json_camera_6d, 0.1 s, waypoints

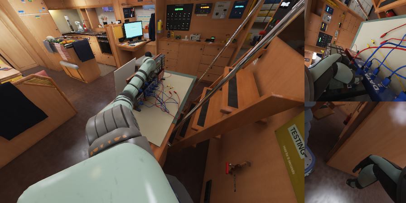R 298 857 353, 4 73 68, 79 -44 42, 13, tips 13 22 105, 13 57 105, 6 37 62. L 1 -188 848, -23 58 78, -53 60 -60, 4, tips 14 -28 105, 13 -51 105, 6 -38 53. Base. Head 62 42. Camera 1468, -4 -73 -68
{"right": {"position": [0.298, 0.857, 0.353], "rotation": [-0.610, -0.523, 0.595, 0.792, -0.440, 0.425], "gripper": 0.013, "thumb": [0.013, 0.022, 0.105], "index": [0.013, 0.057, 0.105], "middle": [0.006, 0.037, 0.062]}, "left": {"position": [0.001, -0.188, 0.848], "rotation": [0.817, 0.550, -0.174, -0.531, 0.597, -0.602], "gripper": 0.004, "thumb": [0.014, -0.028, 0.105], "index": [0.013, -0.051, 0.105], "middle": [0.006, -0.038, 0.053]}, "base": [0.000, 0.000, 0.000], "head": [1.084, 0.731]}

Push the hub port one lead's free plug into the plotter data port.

{"right": {"position": [0.298, 0.858, 0.353], "rotation": [-0.608, -0.522, 0.598, 0.793, -0.439, 0.423], "gripper": 0.013, "thumb": [0.013, 0.021, 0.105], "index": [0.012, 0.058, 0.105], "middle": [0.006, 0.037, 0.062]}, "left": {"position": [-0.002, -0.188, 0.847], "rotation": [0.816, 0.550, -0.175, -0.531, 0.596, -0.602], "gripper": 0.000, "thumb": [0.014, -0.050, 0.096], "index": [0.017, -0.031, 0.096], "middle": [0.006, -0.038, 0.053]}, "base": [0.000, 0.000, 0.001], "head": [1.074, 0.732]}
